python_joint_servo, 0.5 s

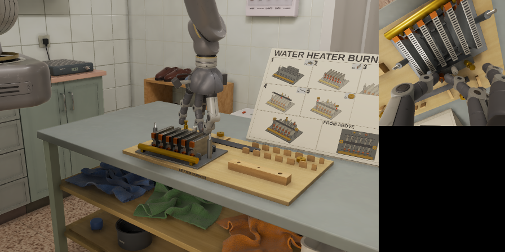R joints 31 50 38 105 -55 46 -60, 597 -9 77, 1 3 -100, 20 98 3, 9, tips 0 -18 176, 30 95 176, 0 14 178, -30 95 176. Torso joints 838. Base. Camera -45 -833 389, 56 78 -28, 81 -58 1
arm.servo_j([0.546, 0.865, 0.657, 1.837, -0.959, 0.806, -1.041])
arm.gripper.move(0.009)
arm.move_thumb(0.000, -0.018, 0.176)
arm.move_index(0.030, 0.095, 0.176)
arm.move_middle(0.000, 0.014, 0.178)
arm.move_ring(-0.030, 0.095, 0.176)
torso.move(0.838)
base.move(0.000, 0.000, 0.000)

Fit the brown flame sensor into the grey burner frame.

arm.gripper.move(0.020)
arm.move_thumb(0.000, -0.023, 0.176)
arm.move_index(0.030, 0.102, 0.173)
arm.move_middle(0.000, 0.020, 0.178)
arm.move_ring(-0.030, 0.102, 0.173)
